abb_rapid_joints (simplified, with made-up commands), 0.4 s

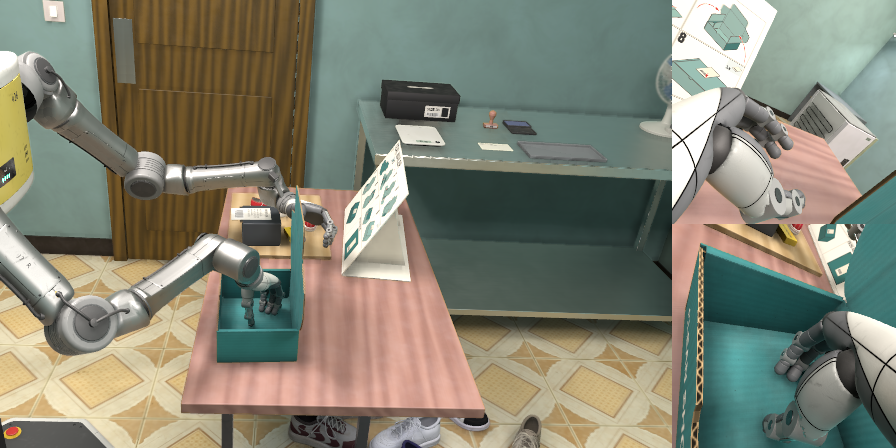R joints 35 13 -45 86 38 -62 -5, 628 38 19, 0 -1 -100, 53 85 0, 44, tips 14 20 134, 25 80 135, 7 81 135, -11 82 131. L joints 31 25 -1 68 91 -52 8, 762 217 139, 5 -95 -31, -100 -4 -5, 44, tips 14 -20 134, 25 -81 135, 6 -81 135, -12 -81 131. Torso joints 810. Base. Camera 666 -1244 922, 9 89 -45, 99 -6 8
T_ROB_R: MoveAbsJ [35.2,13.1,-45.3,85.5,37.5,-62.2,-5.4], v10, fine, tool0;
T_ROB_R: g_MoveTo 44.3;
T_ROB_R: Set_thumb [13.5,20.1,134.4];
T_ROB_R: Set_index [24.8,79.8,135.2];
T_ROB_R: Set_middle [6.9,81.4,134.8];
T_ROB_R: Set_ring [-11.5,81.8,131.4];
T_ROB_L: MoveAbsJ [30.9,24.6,-1.1,67.9,90.9,-52.4,8.3], v10, fine, tool0;
T_ROB_L: g_MoveTo 44.4;
T_ROB_L: Set_thumb [13.6,-20.4,133.7];
T_ROB_L: Set_index [24.8,-81.1,135.2];
T_ROB_L: Set_middle [6.1,-80.8,135.1];
T_ROB_L: Set_ring [-11.7,-81.5,131.3];
Set_torso [809.6];
Set_base [0.0,0.0,0.0];

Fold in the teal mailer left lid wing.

T_ROB_R: MoveAbsJ [34.7,13.0,-45.6,84.1,37.7,-60.7,-6.5], v20, fine, tool0;
T_ROB_R: g_MoveTo 46.3;
T_ROB_R: Set_thumb [13.5,21.3,134.8];
T_ROB_R: Set_index [25.8,86.8,136.2];
T_ROB_R: Set_middle [6.8,80.8,134.6];
T_ROB_R: Set_ring [-11.5,81.9,130.9];
T_ROB_L: MoveAbsJ [30.3,20.7,-2.2,68.7,89.4,-49.1,12.8], v150, fine, tool0;
T_ROB_L: g_MoveTo 44.3;
T_ROB_L: Set_thumb [13.4,-20.3,133.7];
T_ROB_L: Set_index [24.3,-80.7,135.4];
T_ROB_L: Set_middle [6.1,-80.9,135.1];
Set_torso [808.7];
Set_base [0.0,0.1,0.0];
